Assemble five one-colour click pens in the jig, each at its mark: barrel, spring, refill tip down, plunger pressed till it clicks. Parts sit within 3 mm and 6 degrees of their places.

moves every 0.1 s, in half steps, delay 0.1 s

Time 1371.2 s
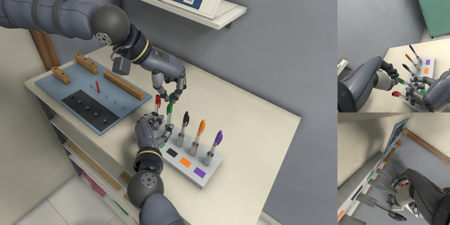C547 R507613344562518577422500563022t515528625i524565625m506566625r490540566l479539560e532594222 L508589347513599503402514488000t515461624i524447625m506447625r490460565l478461558e400546362

R510504515
hold
hold
hold
hold
hold
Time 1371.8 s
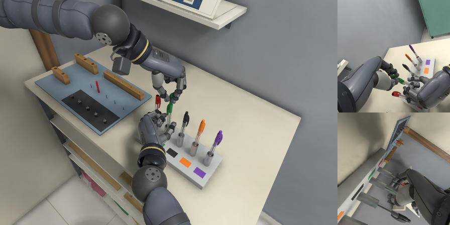C547 R508613346562518576422500563022t515528625i524565625m506566625r490540566l479539560e532593223 L508589347513599503402514488000t515461624i524447625m506447625r490460565l478461558e400546362

hold
hold
hold
hold
hold
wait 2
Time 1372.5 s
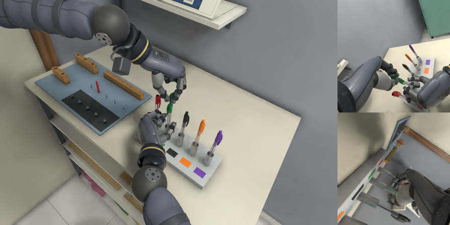C547 R508613346562518576422500563022t515528625i524565625m506566625r490540566l479539560e532593223 L508589347513599503402514488000t515461624i524447625m506447625r490460565l478461558e400546362

hold
hold
R498500500
hold
hold
hold
